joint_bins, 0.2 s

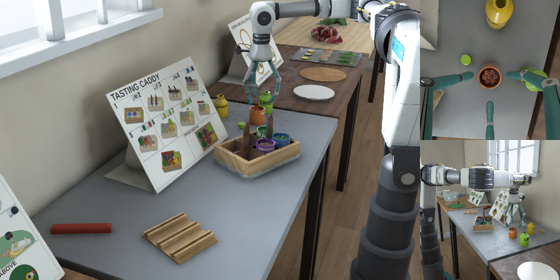R joints 83 90 -86 103 -91 86 -38, 396 -481 97, 0 0 -100, -63 -77 0, 73, tips 0 -43 199, 37 21 200, -37 21 200. Torso joints 390. Base. Camera 321 1087 693, 14 -89 -44, -99 -16 0

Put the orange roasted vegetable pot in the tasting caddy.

124 127 125 126 127 122 128 106 128 128 128 128 128 128 128 128 128 128 128 128 128
